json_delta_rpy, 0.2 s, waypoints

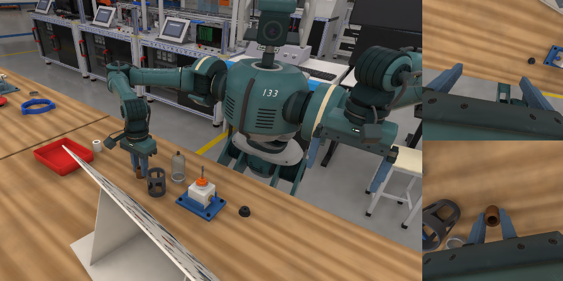R 401 -215 26, 1 0 -100, 1 -100 0, 26. L 347 318 244, 0 0 -100, 0 -100 0, 110. Base. Camera 852 328 560, -72 -46 -52, -56 82 6

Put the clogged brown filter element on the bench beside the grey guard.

{"right": {"position": {"x": 0.0, "y": 0.1, "z": 0.0}, "grip": 0.42}, "left": {"position": {"x": 0.0, "y": -0.1, "z": 0.1}}, "base": {"forward": 0.0, "left": 0.1, "turn_left": 0.0}}
